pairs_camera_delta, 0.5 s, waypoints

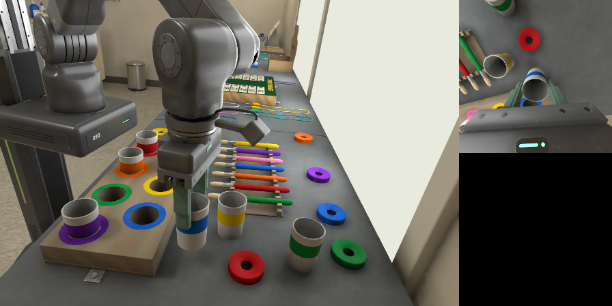R -57 83 436, -6 89 45, -29 42 -86, 51. Camera 382, 7 -89 -46

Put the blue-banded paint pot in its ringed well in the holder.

position x=-74 y=-45 z=+29 rotation rx=+0.1 ry=+0.0 rz=+0.1 grip=-4
